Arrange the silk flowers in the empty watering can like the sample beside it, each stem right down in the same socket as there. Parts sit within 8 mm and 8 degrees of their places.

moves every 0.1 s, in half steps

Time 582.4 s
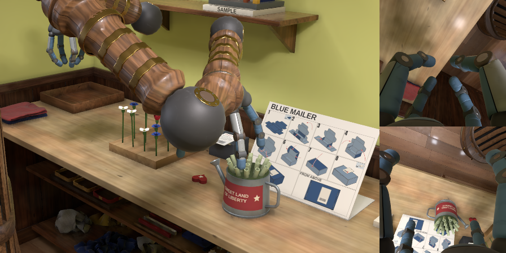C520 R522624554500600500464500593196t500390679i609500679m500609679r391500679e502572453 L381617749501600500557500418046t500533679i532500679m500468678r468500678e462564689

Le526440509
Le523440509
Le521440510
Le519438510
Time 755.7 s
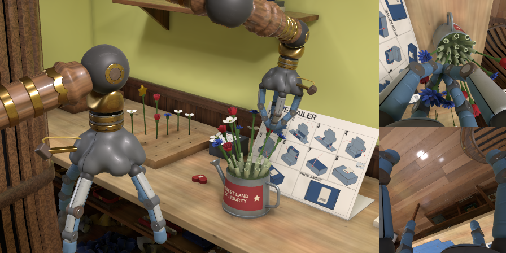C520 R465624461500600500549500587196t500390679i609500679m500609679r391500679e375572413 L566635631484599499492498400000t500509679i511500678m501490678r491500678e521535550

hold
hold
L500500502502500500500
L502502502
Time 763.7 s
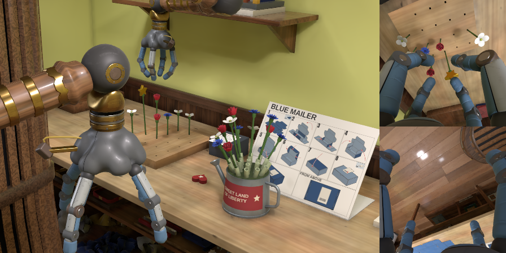C520 R466624462500600500549500587196t500390679i609500679m500609679r391500679e375572413 L466629756496600500474499404052t500535679i535500679m500464679r464500679e526545671

L456524550502502498500
L472524531502502498500
L486514513
hold
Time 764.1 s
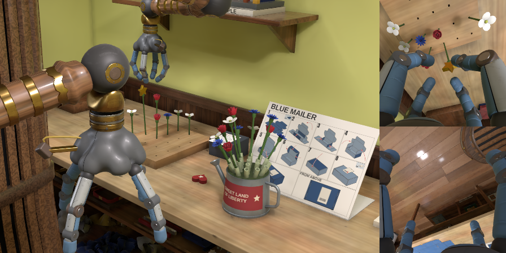C520 R466624462500600500549500587196t500390679i609500679m500609679r391500679e375572413 L459634764497600500473499404052t500535679i535500679m500464679r464500679e519548679

hold
L498498498
hold
hold
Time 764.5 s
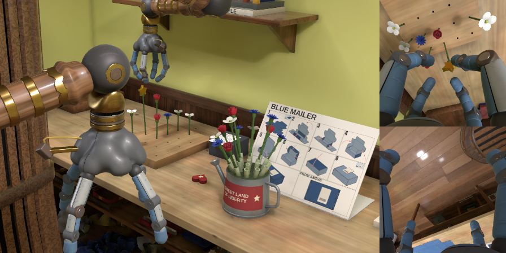C520 R466624462500600500549500587196t500390679i609500679m500609679r391500679e375572413 L459634764497600501473500404052t500535679i535500679m500464679r464500679e519548679

L489488504500506498500
L481480506499512496500
L477480507499516496500
L477488507499516496500
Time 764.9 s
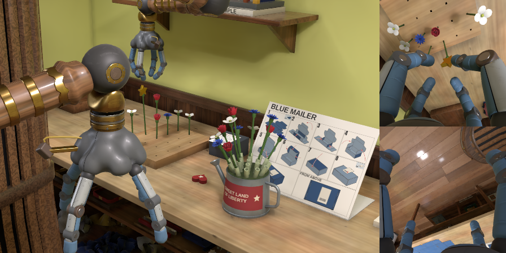C520 R466624462500600500549500587196t500390679i609500679m500609679r391500679e375572413 L457631765499600500465500406052t500535679i535500679m500464679r464500679e517547682

L485506505497512497500
L492522502e493508506
L496518501500502500500e498506500
Le502500498
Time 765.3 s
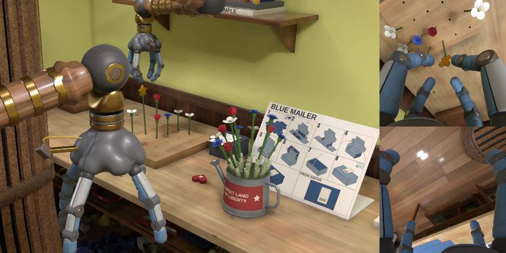C520 R466624462500600500549500587196t500390679i609500679m500609679r391500679e375572413 L455634766500600499460499408052t500535679i535500679m500464679r464500679e515548684

hold
hold
hold
L496498499
L495498497
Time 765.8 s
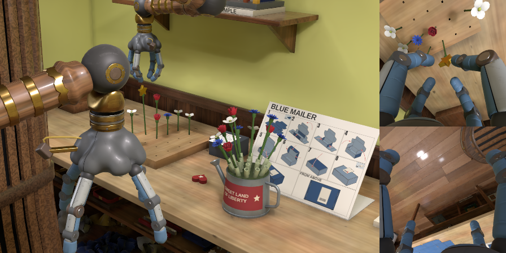C520 R466624462500600500549500587196t500390679i609500679m500609679r391500679e375572413 L455634766500600499460500408052t500535679i535500679m500464679r464500679e515548684

L495498497
hold
L496498499
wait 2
L492510500
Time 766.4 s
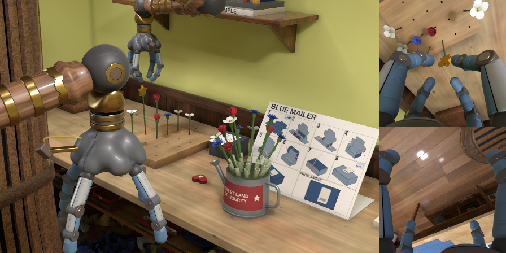C520 R466624462500600500549500587196t500390679i609500679m500609679r391500679e375572413 L455634766500600499460500408052t500535679i535500679m500464679r464500679e515548684

L488522501
L490532500
L496538501
L500546500e495520497
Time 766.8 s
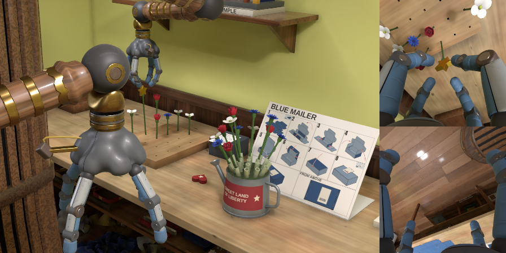C520 R466624462500600500549500587196t500390679i609500679m500609679r391500679e375572413 L453641766500600499460499409052t500535679i535500679m500464679r464500679e513552684

L500550498t500498500i498500500m500502500r502500500e495518497
L500552498t500497499i497500499m500504499r504500499
L500554498t500498500i499500500m500502500r502500500
L500554498t500496500i496500500m500504500r504500500
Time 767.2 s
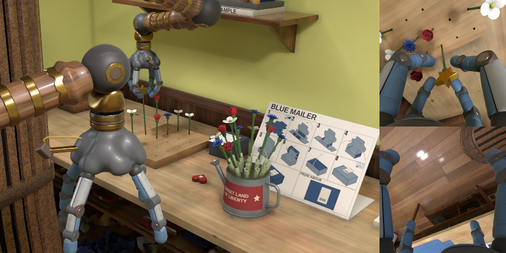C520 R466624462500600500549500587196t500390679i609500679m500609679r391500679e375572413 L454653766500600499460499408047t500533678i533500678m500467678r467500678e511558684

L502550498t500499500i497500499m500503499r503500499
L502546498t500499500i499500500m500501500r502500500e493518495
L502542498t500495500i495500500m500505500r506500500e493514497
L502532498t500489501i490500501m500510501r510500501
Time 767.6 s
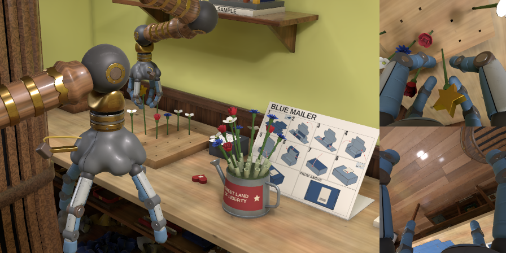C520 R466624462500600500549500587196t500390679i609500679m500609679r391500679e375572413 L455664766500600499460499408042t500530679i531500678m500469678r470500679e508562684

L500524498t500489500m500511500r511500500
L498512498t500490500i488500500m500512500r511500500
Lt500497499i495500498m500505498r506500498
L498498498t500498500i498500500m500502500r502500500
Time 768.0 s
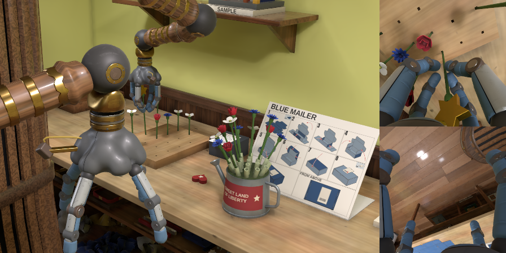C520 R466624462500600500549500587196t500390679i609500679m500609679r391500679e375572413 L455667766500600499460500408017t500518679i518500679m500482679r482500679e508564683

Lt500495500i495500500m500505500r505500500
Lt500496501i497500501m500503501r504500501
Lt500495500i495500500m500505500r505500500
Lt500495500i494500500m500505500r506500500
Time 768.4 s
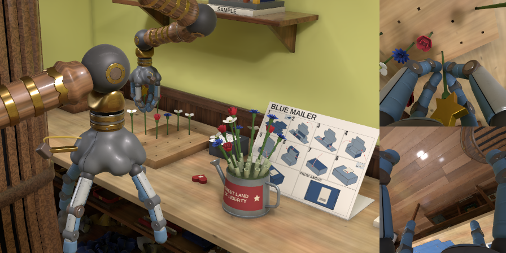C520 R466624462500600500549500587196t500390679i609500679m500609679r391500679e375572413 L455667765500600499460500408009t500514679i515500679m500485679r486500679e508564683

Lt500494500m500505500r506500500
Lt500494499i494500499m500506499r506500499
Li493500499m500507499r506500499
L498490500t500496497i494500496m500506496r506500496
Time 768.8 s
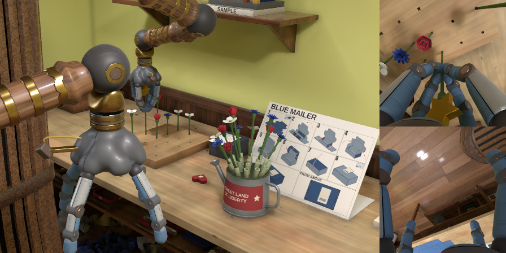C520 R466624462500600500549500587196t500390679i609500679m500609679r391500679e375572413 L455667766500600499460500408002t500510680i511500680m500488680r489500681e508564683

L498480500t500493495i490500493m500510493r511500493
L498468498t500490494i487500491m500514491r515500491
L496460499t500491495m500513492r514500492e513478501
L494456499r513500492
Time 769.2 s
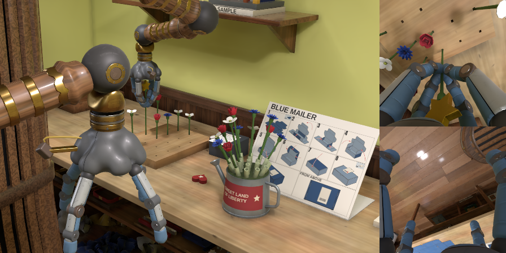C520 R466624462500600500549500587196t500390679i609500679m500609679r391500679e375572413 L455661766500600500460500409000t500509679i511500679m500489679r491500679e510561683

L496458499
L496474499
hold
hold
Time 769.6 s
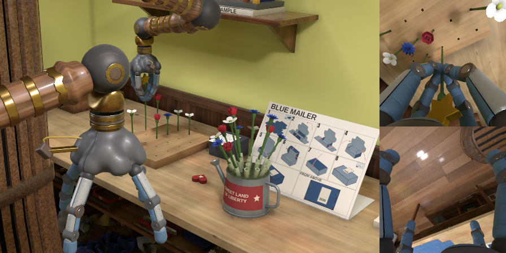C520 R466624462500600500549500587196t500390679i609500679m500609679r391500679e375572413 L455655765500600500460500408000t500509679i511500679m500489679r491500679e511559683

L498498500
hold
hold
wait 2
L500500500
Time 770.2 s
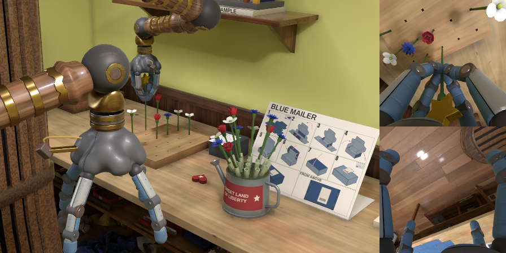C520 R466624462500600500549500587196t500390679i609500679m500609679r391500679e375572413 L455655766500600499460500408000t500509679i511500679m500489679r491500679e511559683

hold
L498498498
hold
L499486494500504500500
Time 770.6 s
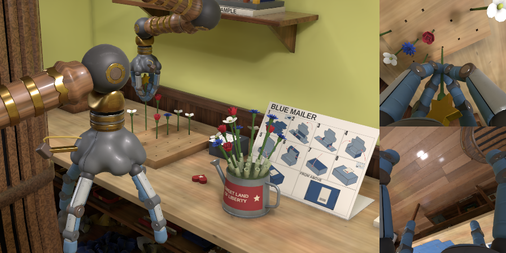C520 R466624462500600500549500587196t500390679i609500679m500609679r391500679e375572413 L455655765500600499459500409000t500509679i511500679m500489679r491500679e511559683

L501466487501510504500
L510450471502514508500e537484463
L522442450502518510500i488499493r513499493e552482440
L532442432502520508500e558488420
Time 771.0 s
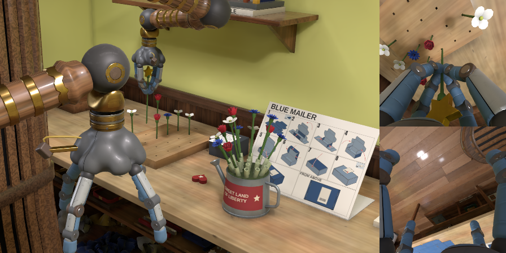C520 R466624462500600500549500587196t500390679i609500679m500609679r391500679e375572413 L459644758495600501449499414000t500509679i511500679m500489679r491500679e519556675

L538446422502522508500e558490410
L544450419501522506500e555490402
L548454418499522504500e549492397
L550458420499522504500e545488394
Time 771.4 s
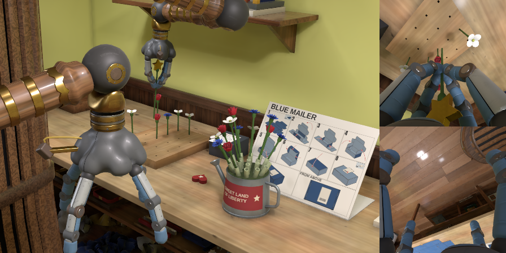C520 R466624461500600500549500587196t500390679i609500679m500609679r391500679e375572413 L469634740491600505435498424000t500509679i511500679m500489679r491500679e530554654

L554460419501522504500e540486389
L556460418501522504500e534486384
L556462418501522504500e526486384
L558464420501522504500e519484381
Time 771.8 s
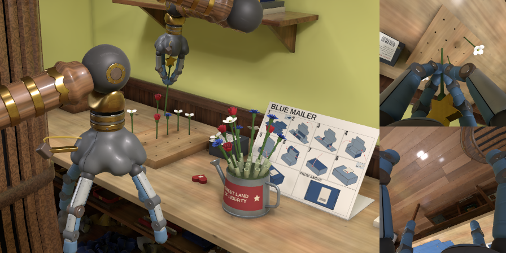C520 R466624462500600500549500587196t500390679i609500679m500609679r391500679e375572413 L482625722489599509423497436000t500509679i511500679m500489679r491500679e538551629

L558464420502522502500e511482381
L558466420502522502500e502484379
L559466422501522504500e496484378
L559468422501522504500e488484380
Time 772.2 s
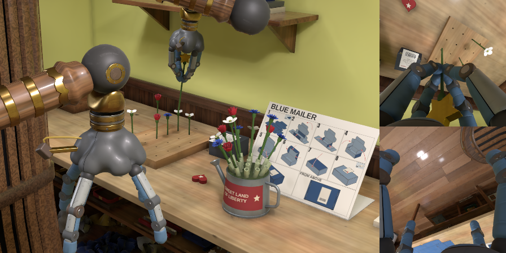C520 R466624461500600500549500587196t500390679i609500679m500609679r391500679e375572413 L496618705489599513413497450000t500509679i511500679m500489679r491500679e539548602

L559468422503522503500e481480381
L561468421503522503500e474480379
L560470419501522504500e467482384
L558470420501524504500e460484390
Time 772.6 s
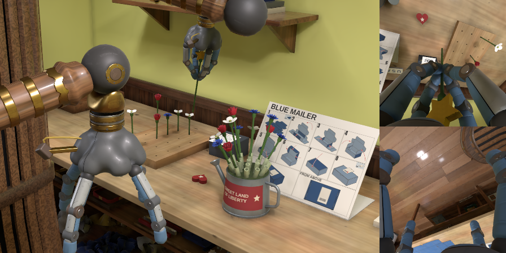C520 R466624461500600500549500587196t500390679i609500679m500609679r391500679e375572413 L509611687489598517406495465000t500509679i511500679m500489679r491500679e533544576

L561472421503524503500e454480391
L561474421503522503500
L561476421501522504500
L560478419501522506500
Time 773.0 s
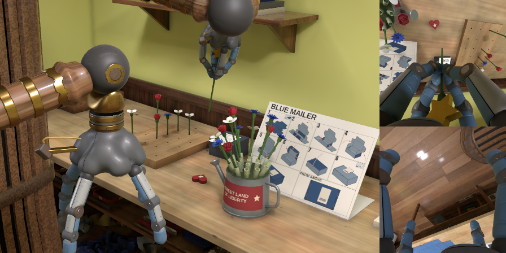C520 R466624461500600500549500587196t500390679i609500679m500609679r391500679e375573413 L523605669489597522402493482000t500509679i511500679m500489679r491500679e522541554

L558482418501522506500e439492417
L558488416501524506500e442486429
L556492416501524506500
L553500415499522506500
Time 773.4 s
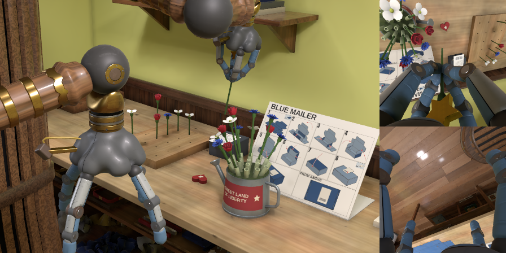C520 R465624461500600500549500587196t500390679i609500679m500609679r391500679e375572413 L536603650488596526401488500000t500509679i511500679m500489679r491500679e509539537

L551506413499522506500
L547514416499522506500e448502456
L544522419499522506500e454502465
L538534422497522507500
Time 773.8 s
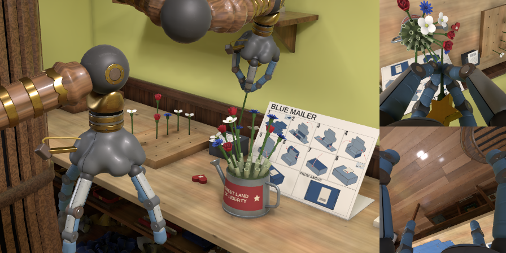C520 R465624461500600500549500587196t500390679i609500679m500609679r391500679e375572413 L546607631487595528403482516000t500509679i511500679m500489679r491500679e497540527

L535548425497522507500
L529560434497520507500t500492496m500514492r513498492
L521568446495520507500
L513566465495518507500e487522499
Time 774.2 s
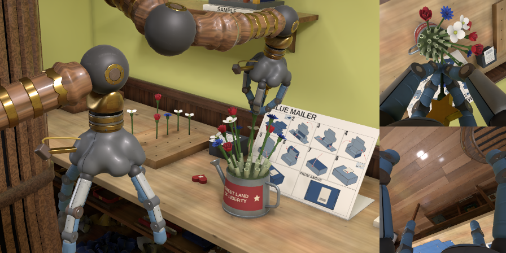C520 R465624461500600500549500587196t500390679i609500679m500609679r391500679e375572413 L552620617486595529408477531000t500509679i511500679m500489679r491500679e489546524

L505556487497512505500
L502536500496508501500
L499514504
hold
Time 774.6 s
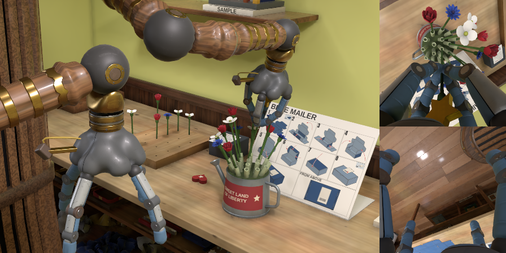C520 R465624461500600500549500587196t500390679i609500679m500609679r391500679e375573413 L553627616486595528410476536000t500509679i511499679m500489679r491500679e488549524

hold
L498500502500500500500
L497502505502500500500
L495506505503500495500
